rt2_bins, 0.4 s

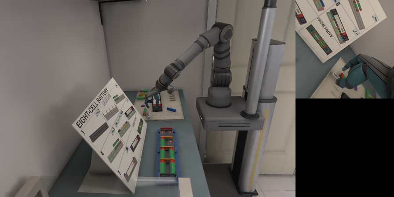R 448 175 945, 0 -12 -99, 100 -1 0, 16, tips 13 20 105, 13 59 106, 6 37 62. Base. Camera 373 1068 1389, 10 -91 -41, -100 -8 -6

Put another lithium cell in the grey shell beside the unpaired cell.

0 157 90 116 111 128 128 205 128 128 128 128 128 128 128 128 128 128 128 128
